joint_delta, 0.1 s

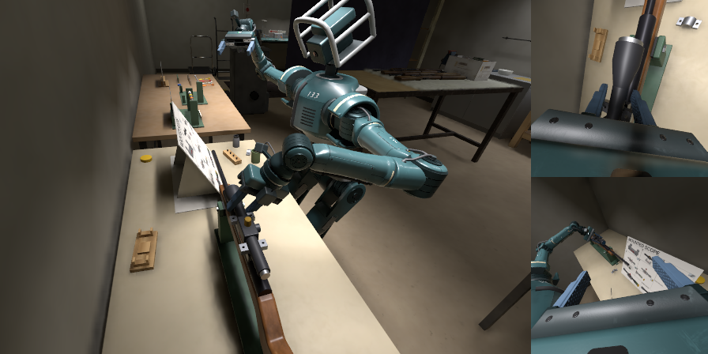R joints 76 84 -25 121 -47 65 -5, 343 -219 472, 46 81 -36, 85 -52 -8, 110. L joints 81 86 -70 105 -83 66 -77, 483 410 212, 51 -25 -82, -85 1 -53, 42. Torso joints 333. Base. Camera 611 880 629, -31 -77 -55, -94 33 7

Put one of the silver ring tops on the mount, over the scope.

L504501505500503508500500 B500500500
